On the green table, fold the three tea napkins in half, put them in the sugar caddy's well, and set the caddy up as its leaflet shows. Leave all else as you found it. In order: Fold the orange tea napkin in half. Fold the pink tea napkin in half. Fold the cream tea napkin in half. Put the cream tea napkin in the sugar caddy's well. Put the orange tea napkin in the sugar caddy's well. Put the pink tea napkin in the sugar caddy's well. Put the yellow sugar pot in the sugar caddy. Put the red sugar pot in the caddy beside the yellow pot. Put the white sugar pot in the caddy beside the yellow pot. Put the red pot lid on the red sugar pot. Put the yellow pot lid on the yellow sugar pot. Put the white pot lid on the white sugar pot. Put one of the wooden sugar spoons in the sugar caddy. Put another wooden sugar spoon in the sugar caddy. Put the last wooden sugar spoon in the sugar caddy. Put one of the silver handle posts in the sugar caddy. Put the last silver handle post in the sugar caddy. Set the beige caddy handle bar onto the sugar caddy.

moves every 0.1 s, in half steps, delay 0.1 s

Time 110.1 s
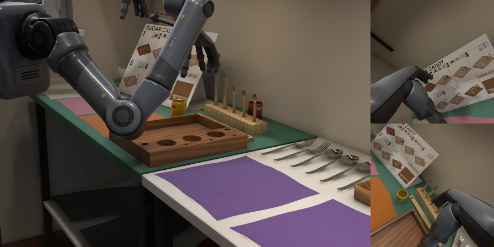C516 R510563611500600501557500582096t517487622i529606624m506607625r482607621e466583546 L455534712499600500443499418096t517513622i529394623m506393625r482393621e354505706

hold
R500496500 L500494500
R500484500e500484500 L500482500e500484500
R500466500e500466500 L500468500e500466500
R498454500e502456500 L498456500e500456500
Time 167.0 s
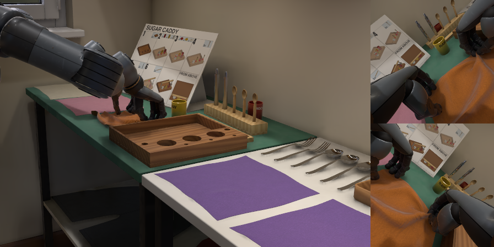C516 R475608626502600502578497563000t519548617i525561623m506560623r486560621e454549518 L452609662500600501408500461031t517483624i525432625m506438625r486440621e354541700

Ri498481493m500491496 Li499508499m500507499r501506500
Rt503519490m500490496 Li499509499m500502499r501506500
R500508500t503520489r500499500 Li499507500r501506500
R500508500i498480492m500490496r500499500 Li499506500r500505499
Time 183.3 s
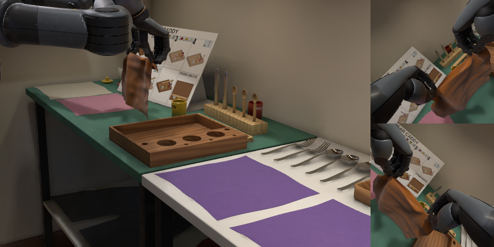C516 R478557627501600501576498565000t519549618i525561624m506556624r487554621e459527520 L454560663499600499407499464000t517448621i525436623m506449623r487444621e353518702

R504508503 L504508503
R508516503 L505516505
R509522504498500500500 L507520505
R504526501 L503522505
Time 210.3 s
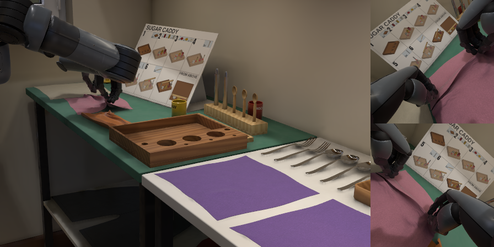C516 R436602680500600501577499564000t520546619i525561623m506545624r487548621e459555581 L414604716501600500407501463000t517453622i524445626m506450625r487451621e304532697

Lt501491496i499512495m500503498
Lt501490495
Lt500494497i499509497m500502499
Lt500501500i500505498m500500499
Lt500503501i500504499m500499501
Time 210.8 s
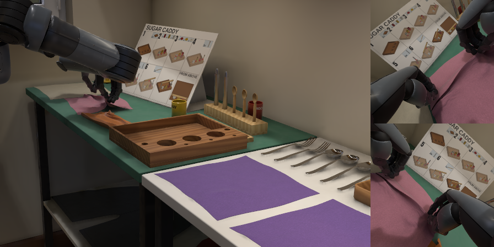C516 R436601680500600501577499564000t520546619i525561623m506545624r487548621e459555581 L414604716501600500407501463000t517453621i524445626m506450625r487449621e304533697

Lt499503500
Li500504499
Lm500499500
Lt499502500i500503499
hold
Rt502522488 Li500502499
Rt501515493i499486495m500496496r500503500 Lt499504501i500500499m500496501r500498500
Rt498500501i499493499m500506500r499508500 L500498500t499508501i500497500m500494501r500496500
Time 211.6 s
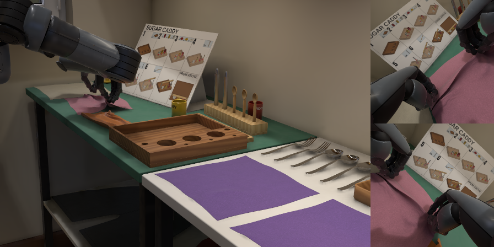C516 R436601680500600501577499564000t520546619i525561623m506545624r487548621e459555581 L414604716501600500407501463000t517455621i524446626m506449625r487449621e304533697

Rt497487505i500499501m500513501r499509499 Lt499513502i501492501m500489502r499492500
Rt497486505i500498501m500514501r499508500 Lt500509501i501494500m500494500r500495500
R500498500t496481504i500503501m500517501r499509500 Lt501508501i501493500m500494500r499493500
Rt499493501i500501500m500506500r500504500 L500498500500500502500t501503501i500497500m500497499r500496500
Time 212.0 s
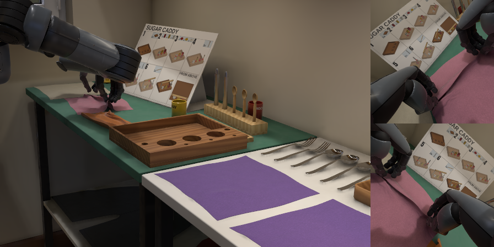C516 R436601680500600501577499564004t518538623i525560625m506557624r487557621e459555581 L414604716501600500407501463010t516466622i525440626m506440626r486442621e304532697

Rt500494500i501506500m500506500r499507500 Lt500504501i500496500m500496500r500495500
Rt500500499i500502500m500500501r500503500 Lt500503500m500497499
R498500498498500500500t500495500i501507500m500505500r499507500 Lt500504500i500497499m500496499r500496500
Rt500498500i500502500m500501500r500502500 L500498498t500502500m500498499
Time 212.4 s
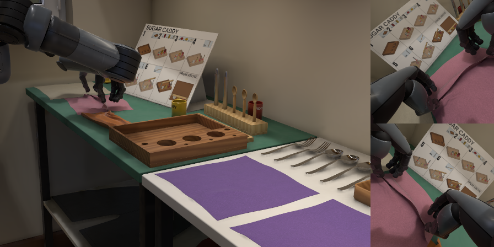C516 R436601680500600501577499564020t517529624i525564625m506565625r486564621e459555581 L414604716500600500407500463019t516471623i525435625m506436625r486437621e304532697

R498498500t500494500i501506500m500506500r499506500 Lt500503500i500496499m500496500r500496500
R500498500t500498500i500502500m500501500r500502500 L500498500t501503501i500497500r500496500
Rt500494500i501506500m500506500r499507500 Lt501504500i500496500m500496500r500496500
Rt500498500i500501500m500501500r500502500 L500498500r500497500
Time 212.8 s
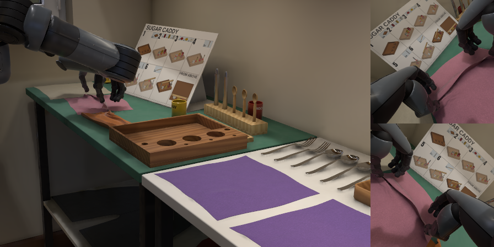C516 R436601680500600500577500564029t517524624i526569625m506570625r485570621e459554582 L414603716500600500407500463026t516474623i525432624m506432625r486432621e304532697

Rt500493500i501506500m500506500r499506500 Lt500504500i500497500m500497500r500496500
Rt500498500i500501500m500501500r500501500
Rt500494500i501507500m500506500r499506500 L500498500t500504500i500496500m500496500r500496500
Rt500499500i500502500m500502500r500501500 L500498500500500502500t500502500i500498500m500498500r500498500
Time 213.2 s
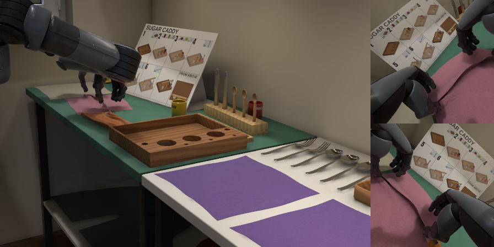C516 R436601680500600500577500564038t516519624i526574625m506574625r485575621e459554582 L414603716500600500407500463034t517478623i526428625m506428625r485428621e304532697

R500498498t500495500i501505500m500505500r500505500 Lt500502500i500497500m500497500r500498500
Li500499500
Rm500503500 Lm500499500
L500500500
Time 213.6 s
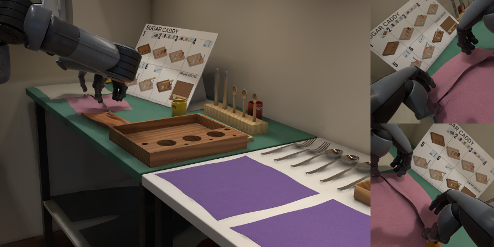C516 R436601679500600500577500564047t516515624i526579625m506579625r485579621e459554581 L414603716499600500407499463039t517481623i526425625m506425625r485425621e304532697

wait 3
R498504500 L500502500
R496506499 L500506500t500501500i500499500
R494512499500498500500 L500512500
R494516499 L500516500500498498500m500499500r500499500
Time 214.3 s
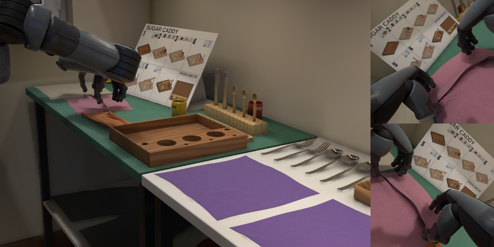C516 R436602679500600500577500564049t516514624i527580625m506580625r484580621e459555581 L414603716499600500407499463040t517481623i526425625m506425625r485425621e304532697

R494518497 L502518500t500501500
R494516499 L502518500
R494514499 L500514500
R496510499 L500508500
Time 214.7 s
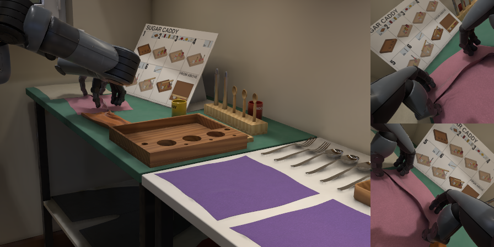C516 R435605679500600500576499564049t516514624i527580625m506580625r484580621e458556581 L414607717500600500407500462042t517482623i526424625m506424625r485424621e305534697

L500504502
hold
L500500500
hold
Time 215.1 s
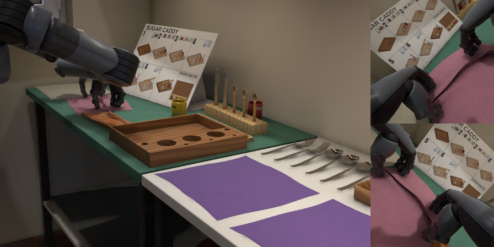C516 R434606679500600500576500564049t516514624i527580625m506580625r484580621e458557581 L414609717500600500407500462042t517482623i526424625m506424625r485424621e305535697

hold
R500502500 L500500500
L500502500
R500504500 L500504500
R500504500 L500506500
R500504498
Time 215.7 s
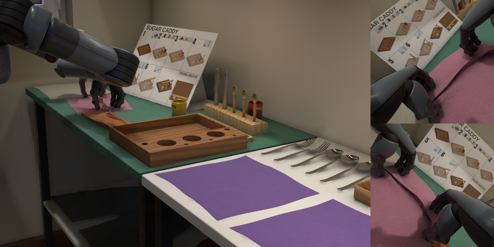C516 R434607679500600500576499564049t516514624i527580625m506580625r484580621e457557581 L414609717500600500407500462042t517482623i526424625m506424625r485424621e305535697

R500504498 L500504500
R500506500 L500504500
L498506500
hold
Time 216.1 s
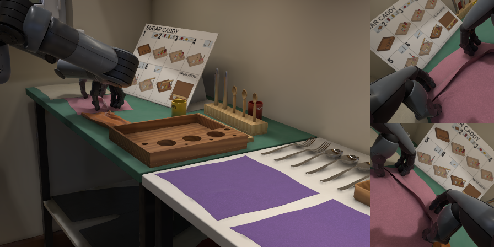C516 R434607679501600501576499564049t516514624i527579625m506580625r484580621e457557581 L414610717500600500407500462042t517482623i526424625m506424625r485424621e305536697

Rt501499500
Ri500501500 L500506500
hold
Rt501497500i500503500m500502500r500502500 Lt501503501i500497500m500497500r500497500
Rt501496500i500504500m500503500 Lt501504501i500496500
R502504500r500502500 Li500496500m500497500
Rt501493500i501507499m500506500r500504500 L498508498t501508500i500496500m500496500r500496500
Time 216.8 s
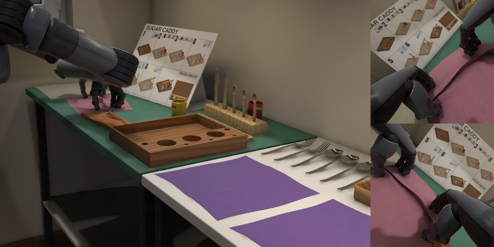C516 R434607679501600501576499565051t517513623i527580625m506581624r484581621e457557581 L414610717500600500407500462044t517482624i526422625m506422625r485422621e305536697

R504504501t500495500m500505500r500502500 Li500499500m500499500r500498500
R504504503t500491500i501508499m500509500r500505500 L496506497t501513500i500496500m500495500r500495500
Rt500493500i500501500m500506500r500502500 Lt501510500i500499500m500499500r500499500
R502504500t500490500i500502501m500510500r500505500 Lt500514499i501494500m500493500r499494500
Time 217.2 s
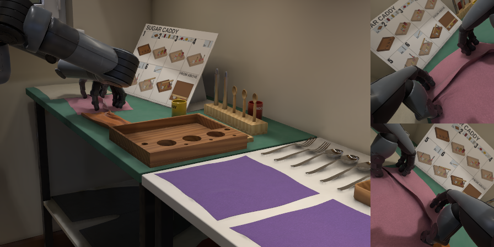C516 R435608679500600501577499564061t518509624i527588624m506585624r484585621e457557581 L414610717500600500407500462052t517487624i527419625m506419625r484419621e305536697

Ri500500501m500507501r500503500 Lt500509499i500498500m500495500r500498500
R504504501t499491499i500504500m500510500r500505500 L498506500t500512499i501492500m500489500r499493500
Rt499497499i500504500m500510500r500504500 Lt500501500r500496500
R506506503t499499500i500505500m500511500r500505500 L500506500t500501501i501489500m500488500r499493500
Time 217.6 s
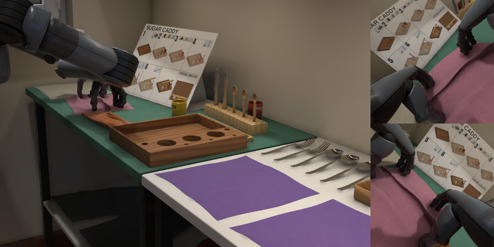C516 R435608679501600501576499564073t517500624i527589625m506590624r484589621e457557581 L414610716500600500407500462067t517498623i527416625m506415624r484415621e305536697

R506506503500500500500i500504500m500509500r500504500 Lt499498501i501491500m500490500
R506506503t500499501i500504500m500511500r500505500 L500506500t499502500i501489499m500488500r499494499
Rr500503500 Lt500503500i500497500m500491500
R506504503t500497500i500504500m500508499r500504500 Lt500506500i500498500m500491500r500495500
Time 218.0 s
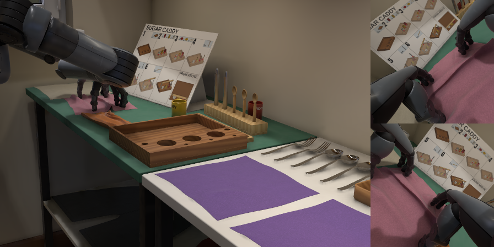C516 R435608680501600501576498564085t517497623i528595625m506600624r483595621e457557581 L414610716500600500407500462081t517500624i528403625m506402624r483407621e305536697

Rt500496500i500504500m500502500r500504500 Lt500507499r500496500
R504506501t500494499i500504500m500498501r500505500 Lt500509498i500497500m500491499r500495500
Rt500494498i500503500r500504500 L498506500t500509498i500497500m500493499r500496500
R502506500t500492497i500503499m500499500r500504500 L496506499t500510497i500496500m500492499r500495500
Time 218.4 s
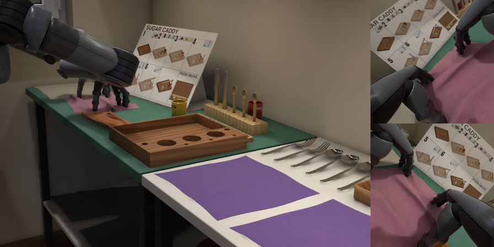C516 R436608680501600501577499564093t517494624i529601625m506606624r483601621e457557581 L414610716500600500407500462092t517506623i528400625m506396624r483401621e305536697

R502504500t500495498i500502500m500498501 Lt501506498i500498500m500495500r500498500
R502504500i500504499m500501501r500504500 Lt501504498i500496498m500494499r500495500
R504506501t500499500 Lt500500501i500496499m500495500
Rm500502500 L502506500t500498501m500496500
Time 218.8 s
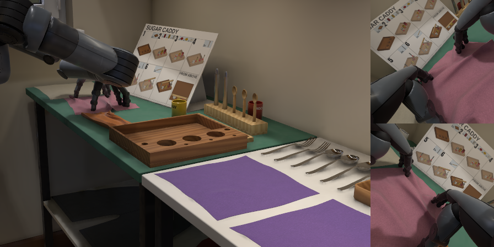C516 R436608680501600501576498565096t517487621i529605624m506606625r482605621e457557581 L413610716500600500407500462096t517515621i529396624m506390624r482396621e304536697

Rm500503500 Li500499500m500498500
Lm500500501
Rm500503500 L502508502m500501500
Rm500504500 Lm500502500
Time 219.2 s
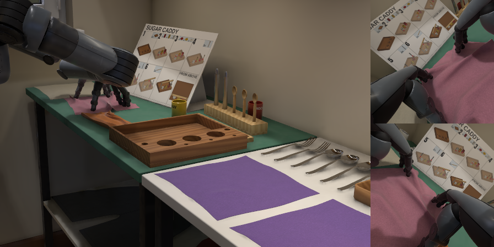C516 R436608680502600501576498565096t517486621i529607623m506605625r482607621e457557581 L413610716501600500407501462096t517514621i529393623m506388624r482393621e304536697

L500508500m500502500
Lm500503500
Lm500504501
R504506501m500505499 Lt500499500m500505501
Lm500506502
Lt499498501m500507502
Lm500507502
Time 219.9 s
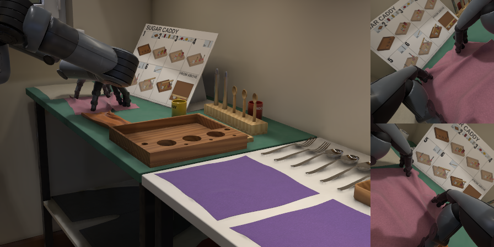C516 R436608680502600501576498565096t517486621i529607623m506606625r482607621e457557581 L413610716501600500407501462096t517514621i529394623m506389623r482393621e304537697

Lm500507502
Lt500498500m500508502
hold
Lt500498500m500509501
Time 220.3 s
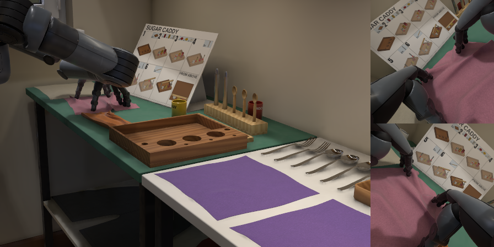C516 R437608680501600501576498565096t517486621i529607623m506608624r482607621e457557581 L414610716501600501407501462096t517513622i529393623m506390624r482393621e304537697

L498508500
Rm500503500 Lt500498501m500509502
Lm500508502
hold
Lt501498500
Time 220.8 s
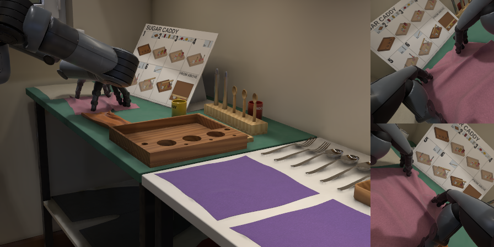C516 R437608680501600501576498565096t517486621i529607623m506608624r482607621e457557581 L414610716501600501407501462096t517511622i529393623m506392624r482393621e304537697

hold
hold
Lt500498500
hold
Rm500502500 Lt500498500
Lt500499500
hold
Lm500508501
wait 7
Lt501499501m500506502
hold
hold
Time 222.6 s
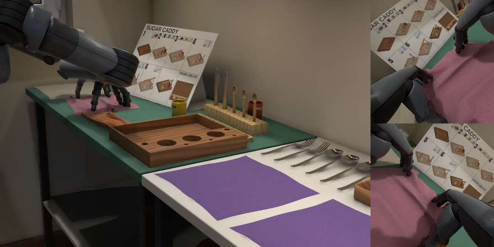C516 R437608680501600501576498565096t517486621i529607623m506607625r482607621e457557581 L414610716501600501407501463096t518508622i529393623m506393625r482393621e304537697

Lt500500499m500506501
Lt500500499
hold
Rm500502500 Lt500503500
Lt499505500
Lm500505501
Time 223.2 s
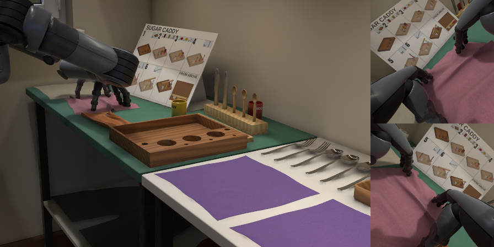C516 R437608680501600501576498565096t517486621i529607623m506607625r482607621e457557581 L414610716501600501407501463096t518508622i529393623m506394625r482393621e304537697

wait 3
Lm500505500
hold
hold
Lm500505501
hold
Lt500501500
hold
hold
Lm500505502
hold
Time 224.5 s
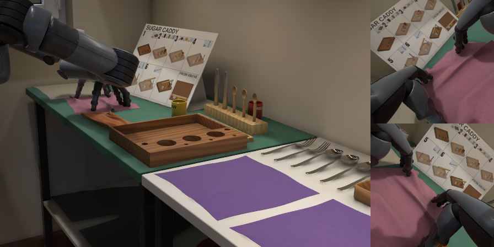C516 R437608680502600501576498565096t517486621i529607623m506607625r482607621e457557581 L414610716501600501407501463096t517513622i529393623m506393624r482393621e304537697

Rm500501499
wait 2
R502502500t500502501i500498501m500499500r500498500 L498506502t500498501i500502501m500505501r500502500
R502498500 L498502502t500491503i500505502m500503501r501506500
R502490500498500502500m500498501 L498494502t500482504i499510503m500506501
R500484502t500502501m500498501r500499500 L498486500t500475504i499514503m500510500r501506500
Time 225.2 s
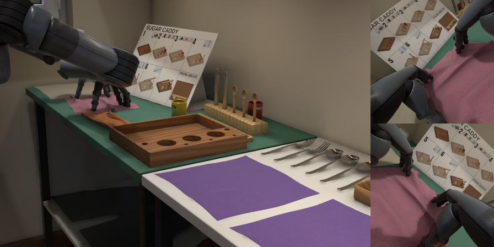C516 R437608680501600501576499565096t517488622i529605624m506607624r482605621e457557581 L414610716501600500407501463096t517511623i529396624m506393625r482396621e304536697

R500482502i500499500 L500482500499500504500t500486503i500507502m500506500
R500484500500502502500m500499500 L500482500t500514497i501491498m500496499r500496500
hold
Li501490497
